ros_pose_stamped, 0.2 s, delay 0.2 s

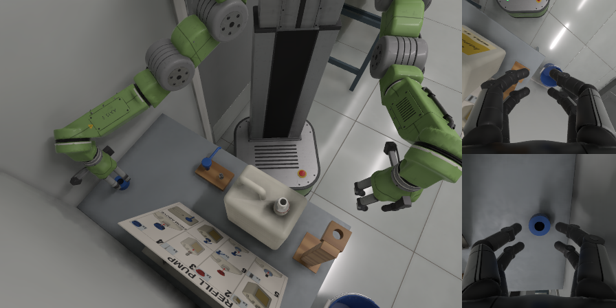R 347 -613 794, 0 0 -100, -62 -78 0, 54, tips 19 -35 146, 18 35 147, -18 35 146, -18 -35 146. L 499 122 981, 0 0 -100, 4 100 0, 32, tips 18 24 147, 18 -24 147, -18 -24 147, -18 24 147. Base. Camera 689 -198 1657, -43 -3 -90, 1 100 -4
right_pose: {position: {x: 0.3474, y: -0.6131, z: 0.7940}, orientation: {x: -0.945, y: 0.328, z: 0.000, w: 0.003}}
right_gripper: {position: 0.0537}
right_thumb: {thumb_x: 0.0186, thumb_y: -0.0351, thumb_z: 0.1462}
right_index: {index_x: 0.0184, index_y: 0.0346, index_z: 0.1466}
right_middle: {middle_x: -0.0184, middle_y: 0.0351, middle_z: 0.1463}
right_ring: {ring_x: -0.0184, ring_y: -0.0349, ring_z: 0.1464}
left_pose: {position: {x: 0.4989, y: 0.1219, z: 0.9811}, orientation: {x: 0.021, y: 1.000, z: 0.001, w: 0.002}}
left_gripper: {position: 0.0318}
left_thumb: {thumb_x: 0.0184, thumb_y: 0.0241, thumb_z: 0.1468}
left_index: {index_x: 0.0184, index_y: -0.0238, index_z: 0.1467}
left_middle: {middle_x: -0.0184, middle_y: -0.0238, middle_z: 0.1466}
left_ring: {ring_x: -0.0184, ring_y: 0.0238, ring_z: 0.1467}
base: {forward: 0.0000, left: 0.0000, turn_left: 0.000}

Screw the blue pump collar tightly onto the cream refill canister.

right_pose: {position: {x: 0.3464, y: -0.6137, z: 0.7533}, orientation: {x: -0.945, y: 0.328, z: 0.000, w: 0.002}}
right_gripper: {position: 0.0464}
right_thumb: {thumb_x: 0.0186, thumb_y: -0.0330, thumb_z: 0.1462}
right_index: {index_x: 0.0184, index_y: 0.0320, index_z: 0.1465}
right_middle: {middle_x: -0.0184, middle_y: 0.0323, middle_z: 0.1462}
right_ring: {ring_x: -0.0184, ring_y: -0.0320, ring_z: 0.1462}
left_pose: {position: {x: 0.4991, y: 0.1221, z: 0.9810}, orientation: {x: 0.021, y: 1.000, z: 0.001, w: 0.002}}
left_gripper: {position: 0.0320}
left_index: {index_x: 0.0184, index_y: -0.0238, index_z: 0.1472}
left_middle: {middle_x: -0.0184, middle_y: -0.0241, middle_z: 0.1467}
left_ring: {ring_x: -0.0184, ring_y: 0.0241, ring_z: 0.1468}
